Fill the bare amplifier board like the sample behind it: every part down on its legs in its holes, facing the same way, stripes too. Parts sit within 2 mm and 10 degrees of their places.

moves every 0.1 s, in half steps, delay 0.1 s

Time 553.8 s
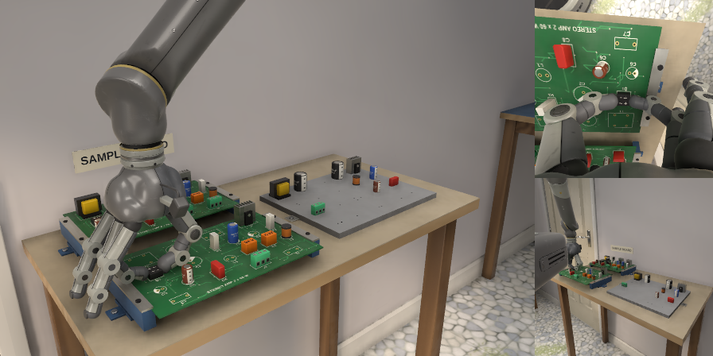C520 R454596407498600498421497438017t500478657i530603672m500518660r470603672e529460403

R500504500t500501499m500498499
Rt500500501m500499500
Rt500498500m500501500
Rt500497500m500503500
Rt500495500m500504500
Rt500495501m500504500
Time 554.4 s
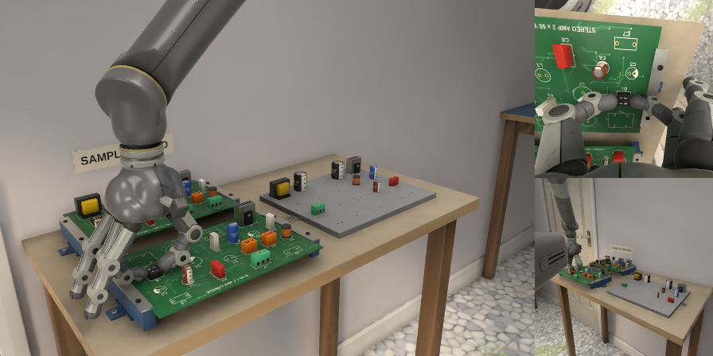C520 R454596407498600498421497438020t500477657i530603672m500520660r470603672e529460403

Rt500495501m500504500
Rm500504501
R500500500t500496502
R502492500t500496502m500503501
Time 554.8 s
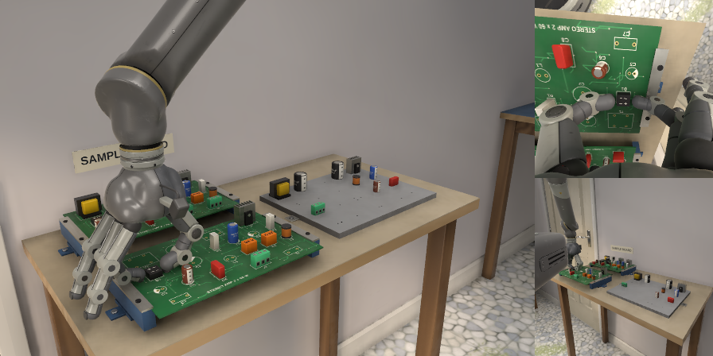C520 R454596407498600498421497438027t500474656i530603672m500523660r470603672e529460403

R502478500
R500452502t500500501i500507496m500501500r500507496
R500432500t500502500i500514491m500499500r500514491
R500426500i500516489r500516489
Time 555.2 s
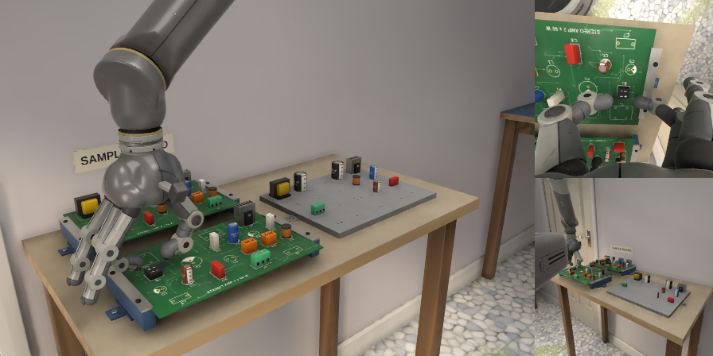C520 R454588408498600498421497438032t500471658i530606671m500526660r470606671e531457403

R500436500i500514490r500514489
R500462500i500509493r500509492
Ri500506495r500506495
hold
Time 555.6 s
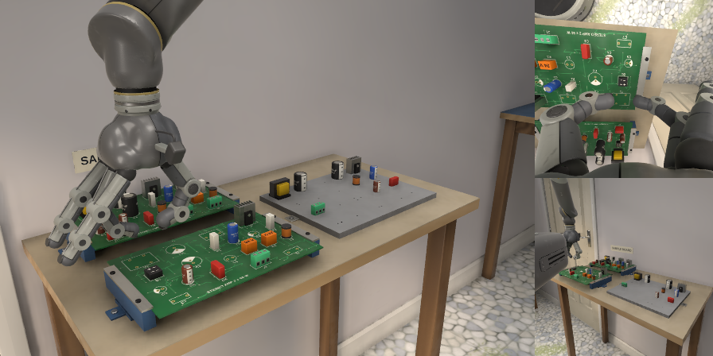C520 R455577407497600498421497438029t500473658i530622659m500525660r470622659e535449403

hold
Rr500501500
Rt500493508m500508507
Rt500476517m500528517
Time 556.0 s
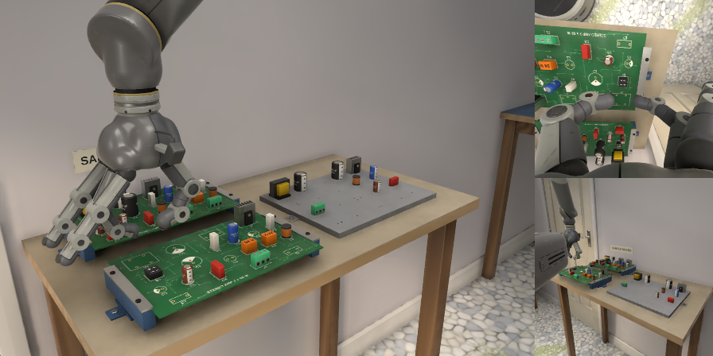C520 R455577407498600498421497438029t500473658i530624657m500525660r470625657e535449403

Rt500452520m500551519
Rt500446512m500556510r500502498
hold
Rt500478498m500520497
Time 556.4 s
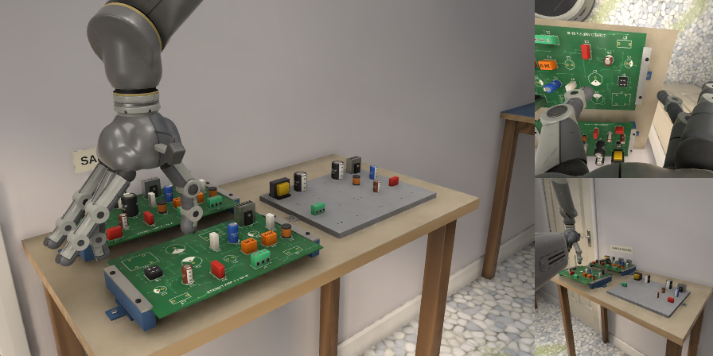C520 R454577407498600498421497438129t500426679i530624657m500578680r470623659e535449403

Rt500487497
hold
Rm500501500
R500498502t500503499m500495500r500502498
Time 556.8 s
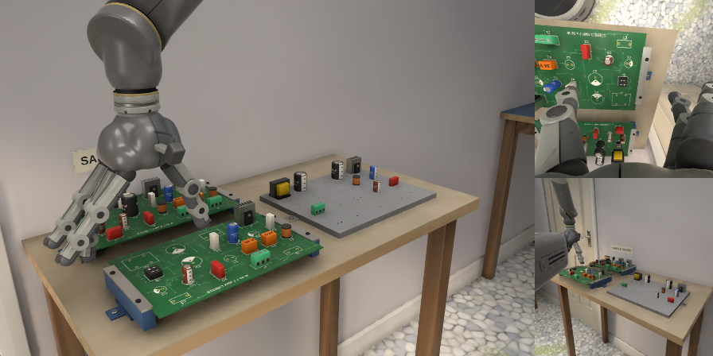C520 R454577407498600498421497438153t500408676i530624657m500590678r470623659e535449403

R506498508500498500500t500511500m500487500
R517500516500496500500t500511500
R535500537500492500500t500510500m500489500
R552500557500490500500t500508499m500489500
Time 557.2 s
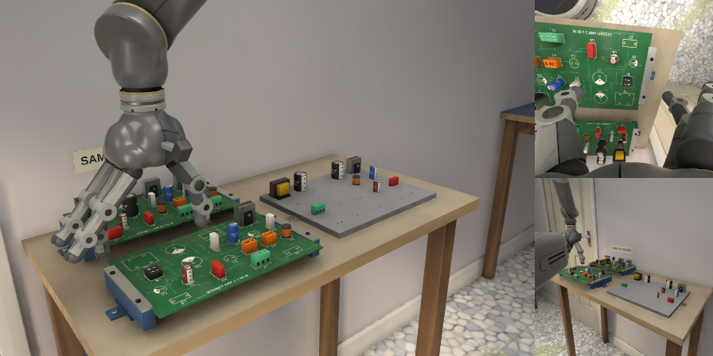C520 R457577410498600498423497436137t500418677i530624657m500578678r470622659e536448404

R564498568500488500500t500507499m500488500
R568500571500488498500t500506499m500488500
R566500571500488498500t500507500m500488500
R564500568500486500500t500508500m500488500
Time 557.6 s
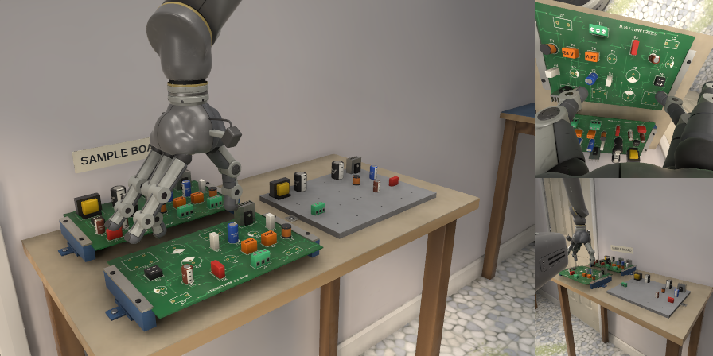C520 R471577425498600499429498429115t500426676i530624657m500565678r470622659e543441412

R566500571500486498500t500508500m500488500
R568500571500488498500t500509500m500488500
R566500571500488500500t500509500m500488500
R566500569500486498500t500509500m500488500
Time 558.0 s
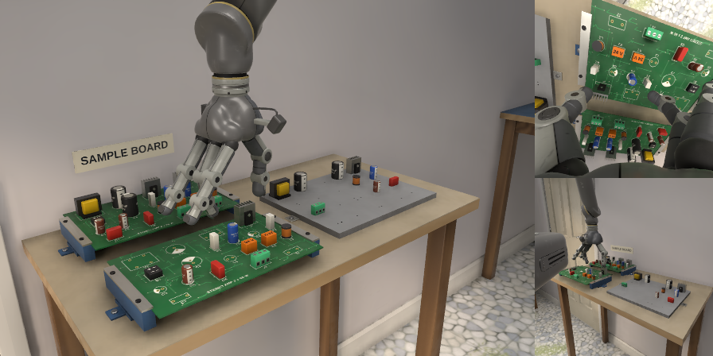C520 R486577441498600498437498422093t500435676i530624657m500551678r470622659e551436422

R568498571500488498500t500510500m500488500e532486532
R568500571500488498500t500510500m500488500
R566500571500486498500t500510500m500488500
R566500571500486500500t500510500m500488500
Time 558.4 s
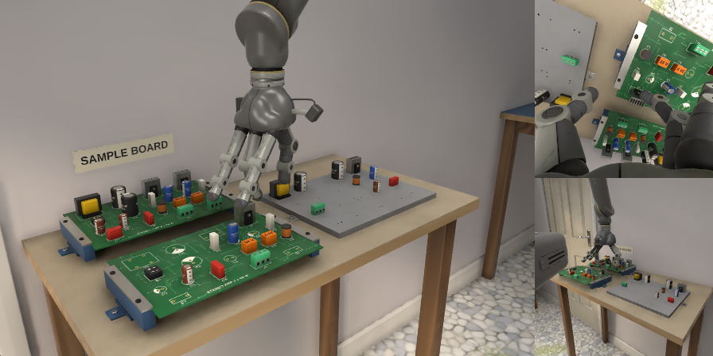C520 R501577457499600498446498416069t500445676i530624657m500537678r470622659e559433430

R568500571502488500500t500512500m500495500
R566500571502488499500t500512500m500495500
R566500571500488498500t500512500
R566500571500488500500t500512500
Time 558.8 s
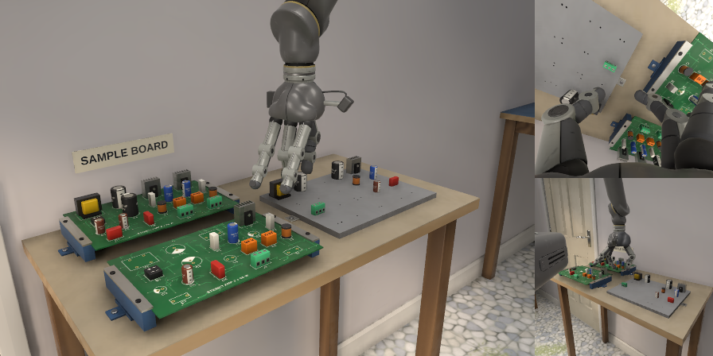C520 R516577473499600499455499411048t500457676i530624657m500528678r470622659e568431439

R568500571500486500500t500512500
R566498569500486498500t500502499i500499501m500496499r500502498
R564500568502488499500t500503499i500496504m500493498r500498501
R566500571502488500500t500501500i500500499m500499500r500503498
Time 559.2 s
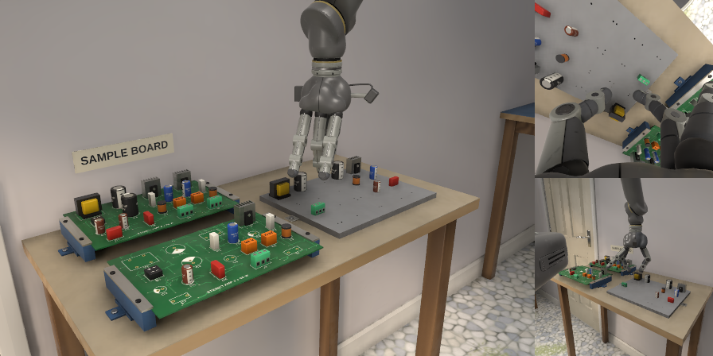C520 R531577488500600499464499407035t500467676i530624657m500525678r470622660e577431447

R568500571500488500500t500505499i500499500m500497499r500502498
R568500571500488500500t500502500i500503497m500504501r500506495
R566500571500486498500i500502499m500501500
R566500569502486499500t500502501i500502499m500504501r500505496
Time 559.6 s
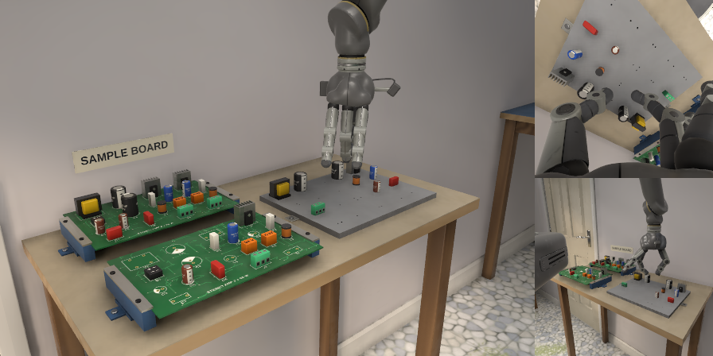C520 R546577505500600499474499403031t500469675i530624657m500523677r470621660e587433455

R566508569502488500500
R564518568500488500500r500501499
R554534560500490500500t500501500
R541548545502492500500
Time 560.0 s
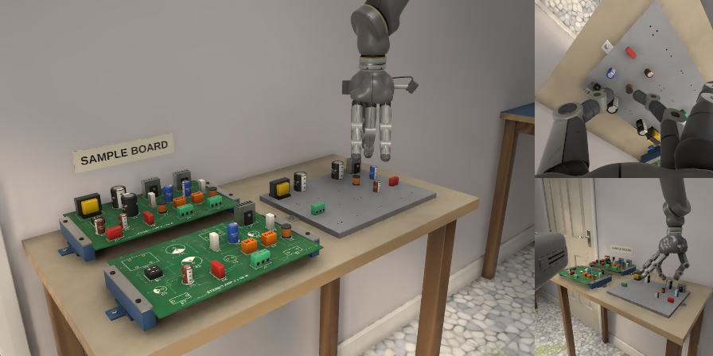C520 R560580520500600499484499401032t500471676i530625657m500526678r470625657e596437463

R523540524
R508524508
R500510502
hold
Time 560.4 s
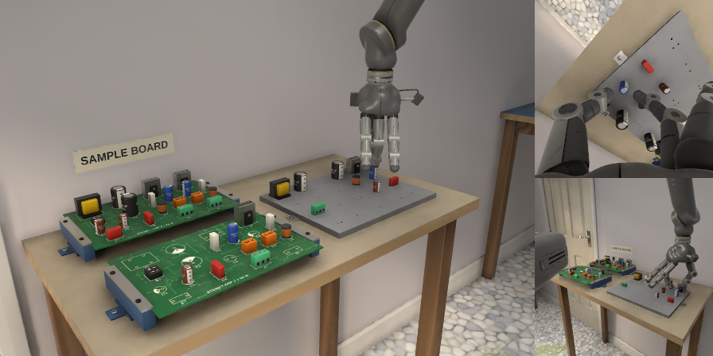C520 R565588525500600500487500401032t500471676i530625657m500526678r470625657e598444469

R500500498
hold
hold
hold
R500514500t500505500m500495500
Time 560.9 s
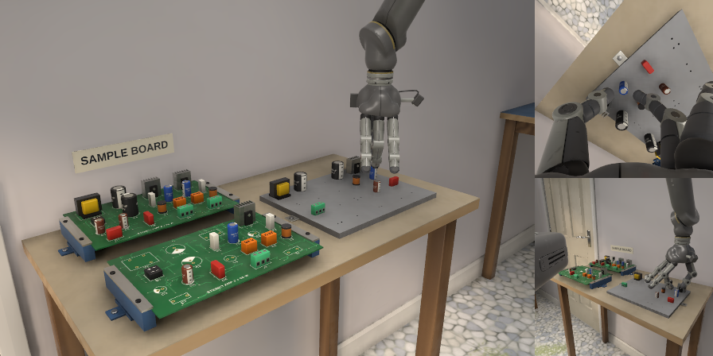C520 R565588524500600500486500401032t500471676i530625657m500526678r470625657e598444469

R500528500
R500526500t500505500m500495500
R500516500t500505500m500495500
Rt500505500m500495500
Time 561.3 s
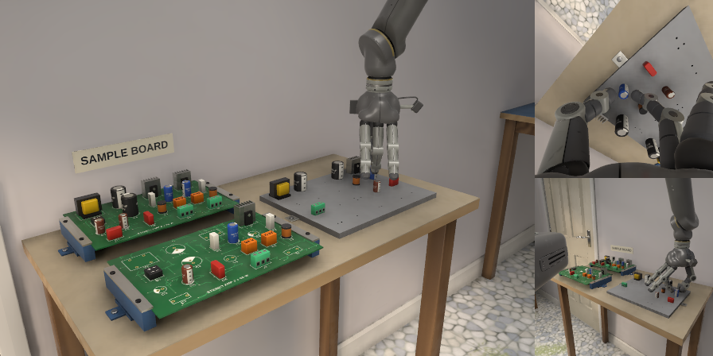C520 R565592525500600500486500401024t500475676i530625657m500522678r470625657e597447471

Rt500505500m500495500
Rt500505500m500495500
R500500500t500501499m500498499
Rt500504498i500499501m500494497r500498502
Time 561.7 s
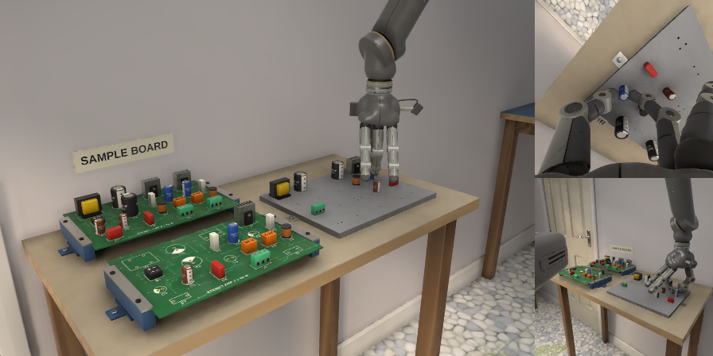C520 R565593524500600500486500401015t500479676i530625657m500518678r470625657e597447471

Rt500507497i500495505m500489495r500494505
R500498500t500508497i500491508m500487495r500493506
R498488500t500508497i500491507r500492506
R495470495500502500500i500492506r500492506
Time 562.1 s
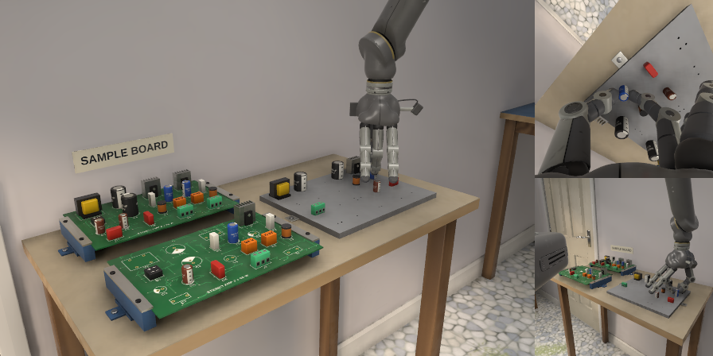C520 R565593525500600500486500401013t500480675i530620661m500517677r470620661e597447471

R483440477500510500500i500492506r500492506
R463418456500522500500i500492505r500492505
R440422431500536498500i500492505r500492505e459438429
R424442412499546498500i500494504r500492505e446448426
